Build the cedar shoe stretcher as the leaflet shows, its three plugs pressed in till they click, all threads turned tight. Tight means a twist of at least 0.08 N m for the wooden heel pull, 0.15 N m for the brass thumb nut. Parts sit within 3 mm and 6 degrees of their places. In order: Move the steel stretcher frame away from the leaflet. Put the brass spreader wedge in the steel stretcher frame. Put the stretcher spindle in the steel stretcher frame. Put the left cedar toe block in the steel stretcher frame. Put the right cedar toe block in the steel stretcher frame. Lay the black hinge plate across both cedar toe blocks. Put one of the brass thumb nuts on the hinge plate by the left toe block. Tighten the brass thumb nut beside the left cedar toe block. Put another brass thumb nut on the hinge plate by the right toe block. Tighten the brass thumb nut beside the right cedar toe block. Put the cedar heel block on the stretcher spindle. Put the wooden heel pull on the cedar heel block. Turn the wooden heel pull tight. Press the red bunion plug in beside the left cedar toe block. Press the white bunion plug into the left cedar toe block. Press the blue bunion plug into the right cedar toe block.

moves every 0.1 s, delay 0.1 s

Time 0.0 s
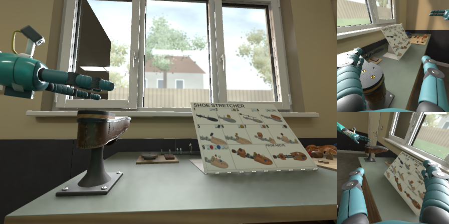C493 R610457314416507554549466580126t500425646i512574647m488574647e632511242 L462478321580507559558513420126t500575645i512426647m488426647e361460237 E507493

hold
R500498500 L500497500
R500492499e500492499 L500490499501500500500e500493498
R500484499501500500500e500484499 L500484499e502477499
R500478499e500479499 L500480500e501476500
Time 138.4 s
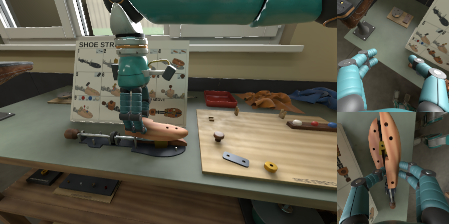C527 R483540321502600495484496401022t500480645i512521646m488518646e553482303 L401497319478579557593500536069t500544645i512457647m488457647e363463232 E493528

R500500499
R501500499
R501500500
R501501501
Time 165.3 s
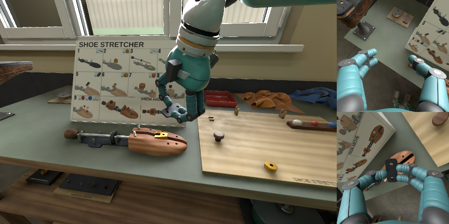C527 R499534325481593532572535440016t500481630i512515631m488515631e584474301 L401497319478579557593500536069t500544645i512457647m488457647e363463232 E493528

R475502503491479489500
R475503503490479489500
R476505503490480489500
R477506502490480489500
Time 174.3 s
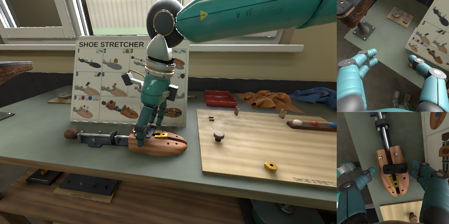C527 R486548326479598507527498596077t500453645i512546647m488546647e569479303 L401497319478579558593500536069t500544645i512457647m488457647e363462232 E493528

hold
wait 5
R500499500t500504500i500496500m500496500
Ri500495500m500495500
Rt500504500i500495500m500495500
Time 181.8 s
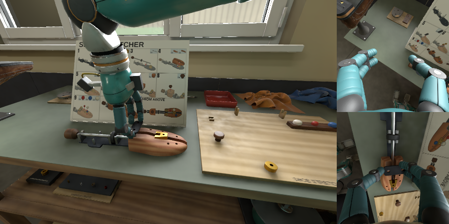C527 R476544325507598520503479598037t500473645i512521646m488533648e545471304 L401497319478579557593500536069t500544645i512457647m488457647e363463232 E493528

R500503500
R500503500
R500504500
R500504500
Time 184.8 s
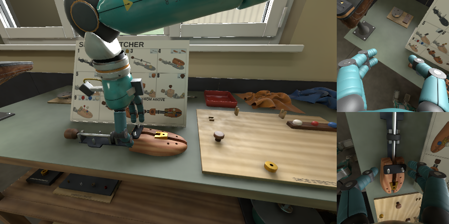C527 R476545325507598521503479598066t500458645i512540647m488541647e545471304 L401497319478579557593500536069t500544645i512457647m488457647e363463232 E493528

R500477500
R500479500
R500487500
hold
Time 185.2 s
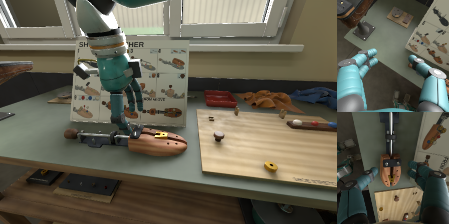C527 R476536324507598521503479598066t500458645i512540647m488541647e545466304 L401497319478579558593500536069t500544645i512457647m488457647e363462232 E493528

hold
hold
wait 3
R510491501500501502500t500508500i500492500m500492500
R522482502501502504500t500512500i500488500m500488500
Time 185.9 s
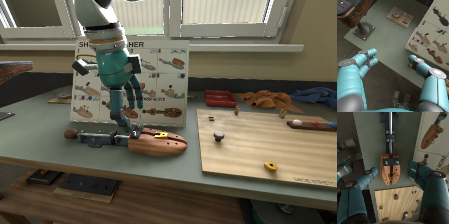C527 R477535324507598520503479598065t500458645i512540647m488541647e548465304 L401497319478579557593500536069t500544645i512457647m488457647e363463232 E493528

R537480503506502510500t500512500i500488500m500488500
R547486501510502516500t500511500i500489500m500488500
R553491498512503517500t500508498i500493498m500493498
R555494495513503515500t500502500i500497500m500497500
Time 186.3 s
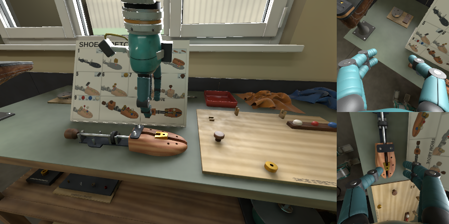C527 R494528325490595531511470595037t500472645i512527647m488527647e578462303 L401497319478579558593500536069t500544645i512457647m488457647e363462232 E493528

R556497491507504509500t500508498i500493498m500494498
R557499489499505501500t500516495i500487497m500487497
R554501487491506495500t500503500i500498500m500498500
R551503485484506492500t500494502i500504501m500503501e528484481
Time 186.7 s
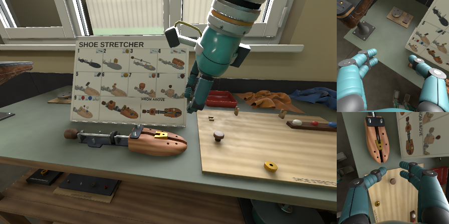C527 R518526321484591538520465592016t500484642i512517644m488518644e603460292 L401497319478579558593500536069t500544645i512457647m488457647e363462232 E493528

R549505483480505491500m500507502
R547508481480505491500m500504501
R546515477482506493500i500502501
R544521474485506496500
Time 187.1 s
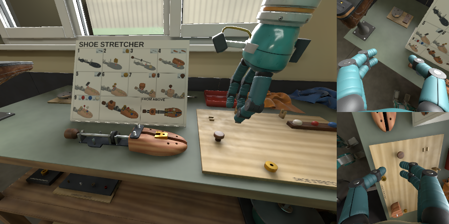C527 R540529313497599513525489596031t500475645i512523646m488524646e613456284 L401497319478579558593500536069t500544645i512457647m488457647e363462232 E493528

R534525477490505498500
R522525484495503499500
R512522491
R505517496
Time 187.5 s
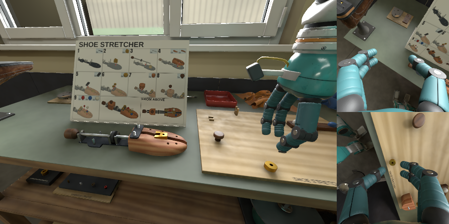C527 R553540304500600500531500595032t500475645i512524647m488524646e619459278 L401497319478579558593500536069t500544645i512457647m488457647e363462232 E493528

R501509499
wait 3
R500500500
hold
hold
R500503500
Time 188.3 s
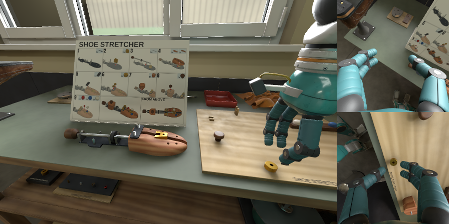C527 R554543303500600500531500595032t500475645i512524647m488524646e619460278 L401497319478579557593500536069t500544645i512457647m488457647e363462232 E493528

R500507500
R500511500
R500514500
R500515500e498505503
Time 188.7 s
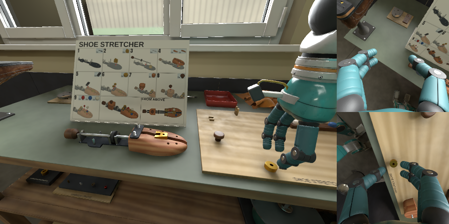C527 R554548303500600500531500595032t500475645i512524647m488524646e619463279 L401497319478579557593500536069t500544645i512457647m488457647e363462232 E493528

R500514500e498504503
R500512500
R499509500
R500507500
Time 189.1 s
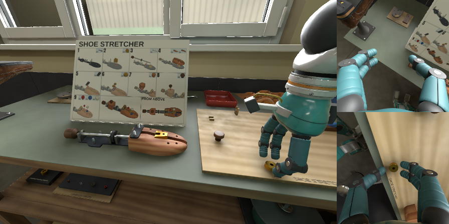C527 R554553303500600500531500595032t500475645i512524647m488524646e618465280 L401497319478579557593500536069t500544645i512457647m488457647e363462232 E493528

R500505500
hold
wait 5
R501500500
hold
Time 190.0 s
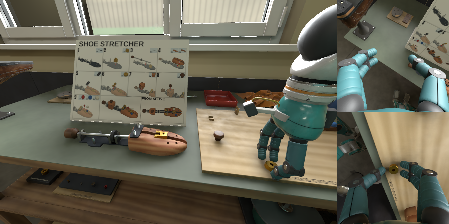C527 R554554303500600500531500595032t500475645i512524647m488524646e618465280 L401497319478579557593500536069t500544645i512457647m488457647e363462232 E493528

hold
Rt500504500i500495500m500496500
hold
Rt500504500i500495500m500496500
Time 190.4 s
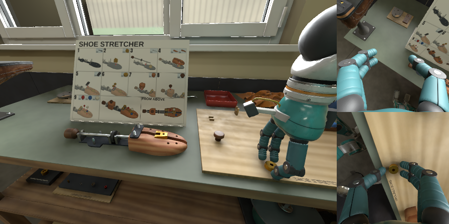C527 R554554303500600500531500595026t500478645i512521647m488521646e618465280 L401497319478579557593500536069t500544645i512457647m488457647e363462232 E493528

Rt500504500i500495500m500496500
Rt500504500i500495500m500496500
Rt500504500i500495500m500496500
Rt500504500i500494500m500496500
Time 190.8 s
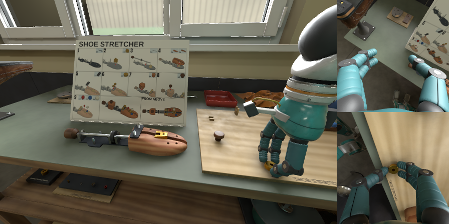C527 R554554303500600500531500595017t500482645i512515647m488517646e618465280 L401497319478579557593500536069t500544645i512457647m488457647e363462232 E493528

Rt500504500i500494500m500496500
Rt500499500i500499499m500496500
Rt500501500i500498499m500499500
Rt500505498i500495498m500498499
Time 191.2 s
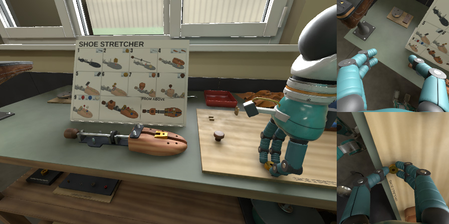C527 R554554303500600500531500595014t500482646i512514647m488514647e618465280 L401497319478579557593500536069t500544645i512457647m488457647e363462232 E493528

Rt500510497i500492498m500496498
Rt500509497i500493498
hold
Ri500493497
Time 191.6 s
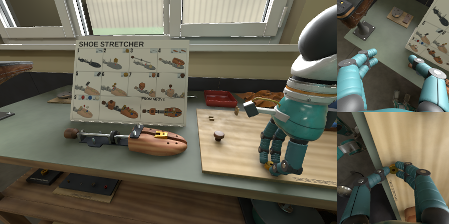C527 R554554303500600500531500595012t500485645i512513647m488514646e618465280 L401497319478579557593500536069t500544645i512457647m488457647e363462232 E493528

hold
hold
R500498500
R500495500
R500492500
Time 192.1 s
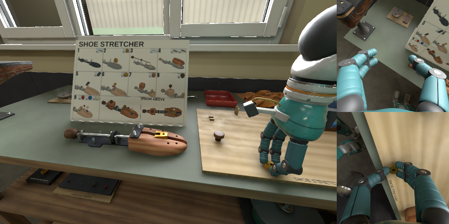C527 R554554303500600500531500595012t500485645i512513647m488514646e618465280 L401497319478579557593500536069t500544645i512457647m488457647e363462232 E493528

R501490499
R500487499
R500485500
R500485501
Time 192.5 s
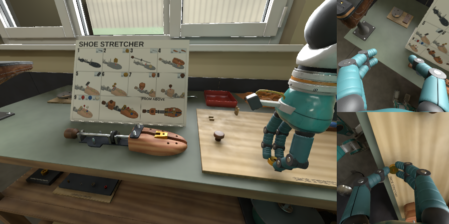C527 R554549303500600500531500595012t500485645i512513647m488514646e619462279 L401497319478579558593500536069t500544645i512457647m488457647e363462232 E493528

R500487500
R500492499
hold
hold
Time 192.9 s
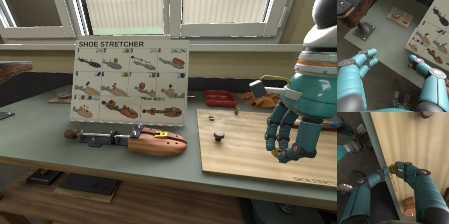C527 R554544303500600500531500595012t500485645i512513647m488514646e619460278 L401497319478579557593500536069t500544645i512457647m488457647e363462232 E493528

hold
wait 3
R496488504500499500500
R491476509500497501500
R481473517502491501500
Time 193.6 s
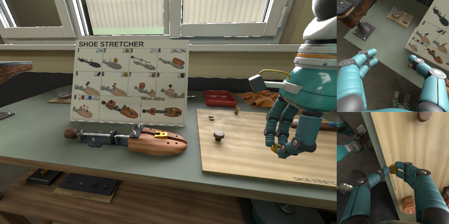C527 R552539305500600500529500596012t500485645i512513647m488514646e619458279 L401497319478579558593500536069t500544645i512457647m488457647e363462232 E493528

R471476523505484501500
R466482524510482501500e478495520
R465487523514484502500
R466491519517485503500
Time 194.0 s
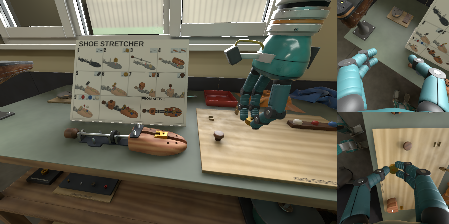C527 R538531315497599514506487599012t500485645i512513647m488514646e610456286 L401497319478579557593500536069t500544645i512457647m488457647e363462232 E493528

R467494516518486504500
R465496516518486504500
R462498515518485504500
R458499515515485503500t500508496m500495498
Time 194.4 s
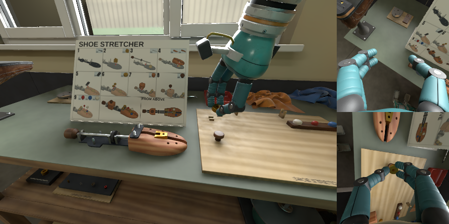C527 R522528323486592538486461591012t500485645i512513647m488514646e603460292 L401497319478579557593500536069t500544645i512457647m488457647e363462232 E493528

R456500514509485501500t500509496i500492497m500494498
R455501513499485497500
R458502511490486492500t500509497i500491497
R460503508485486490500t500506498i500493498m500496499
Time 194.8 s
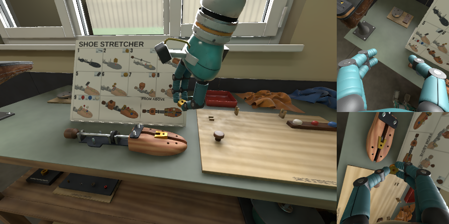C527 R503529329482592534464462585011t500485645i512513647m488514646e587462300 L401497319478579557593500536069t500544645i512457647m488457647e363462232 E493528

R461505506484487489500
R461506505484487489500
R463507503484488489500
R467510502488489491500
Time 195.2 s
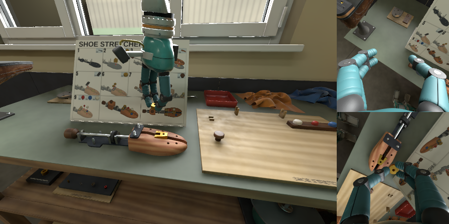C527 R487532330495600508444491582012t500485645i512513647m488514646e561463305 L401497319478579557593500536069t500544645i512457647m488457647e363462232 E493528

R473512501493491495500
R483513500497495498500
R492512500
R497508500
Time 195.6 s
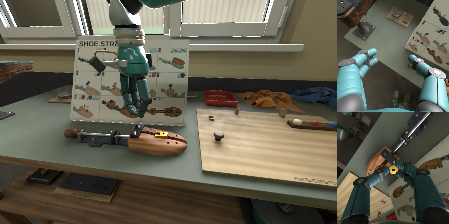C527 R479537330500600500437500577012t500485645i512513647m488514646e548467304 L401497319478579557593500536069t500544645i512457647m488457647e363462232 E493528

hold
hold
hold
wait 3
R500502501
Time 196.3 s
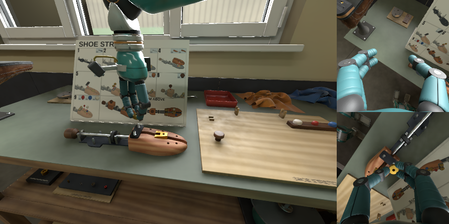C527 R478538330499600501437499577012t500485645i512513647m488514646e548467304 L401497319478579557593500536069t500544645i512457647m488457647e363462232 E493528

R500505501
R500506501499500499500
R500505501
hold
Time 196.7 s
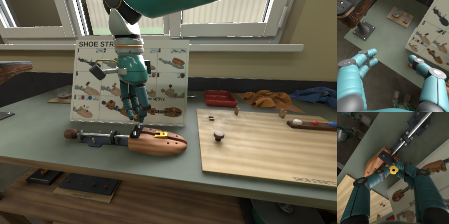C527 R478540331500600500437500577012t500485645i512513647m488514646e547469304 L401497319478579557593500536069t500544645i512457647m488457647e363462232 E493528

R500501500
R500501500
R500503500
R500504501
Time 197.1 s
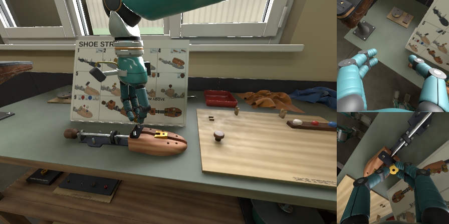C527 R478541331500600500437500577012t500485645i512513647m488514646e547469304 L401497319478579557593500536069t500544645i512457647m488457647e363462232 E493528

R500505500
R500506500
R500507500
R500506500
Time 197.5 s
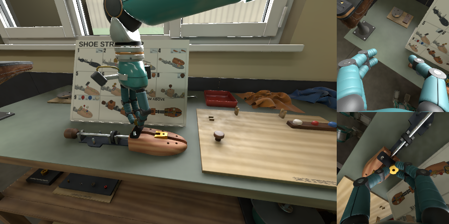C527 R478543331500600500437500577011t500485645i512513647m488514646e546471304 L401497319478579558593500536069t500544645i512457647m488457647e363462232 E493528

R500505500
hold
Rt500509497m500496499
Rt500510496i500492497m500495498
Rt500511496
hold
Ri500492497
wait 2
R500501500500521500500t500514494i500489496m500493497
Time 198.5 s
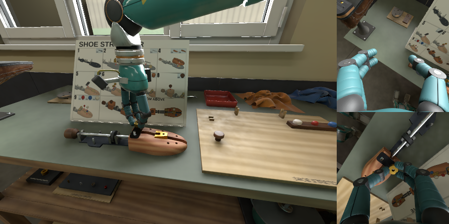C527 R478544331500600500437500577011t500484645i512512647m488512646e546471304 L401497319478579557593500536069t500544645i512457647m488457647e363462232 E493528

R499501500500542500500t500515493m500492497
R499501500500550499500
R499501501500551499500t500515494
R499501501500551499500e498497499
